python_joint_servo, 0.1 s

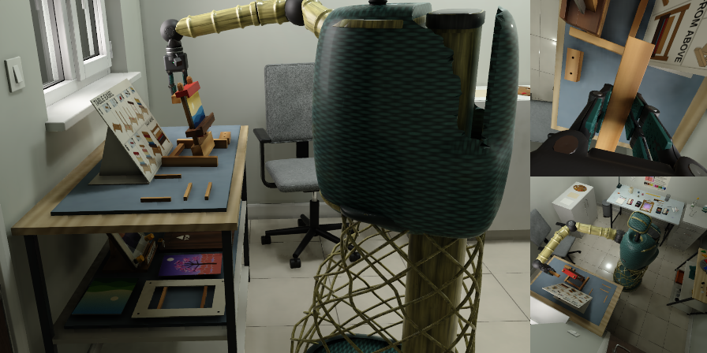R joints 114 43 56 71 -67 -83 88, 891 -424 985, -5 -2 -100, 93 37 -5, 31. Torso joints 594. Base. Camera -242 1325 1347, 39 -86 -33, -92 -40 -2
arm.servo_j([1.990, 0.750, 0.969, 1.234, -1.176, -1.448, 1.543])
arm.gripper.move(0.031)
torso.move(0.594)
base.move(0.000, 0.000, 0.000)

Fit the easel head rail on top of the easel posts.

arm.servo_j([2.057, 0.730, 0.980, 1.258, -1.147, -1.551, 1.589])
arm.gripper.move(0.022)
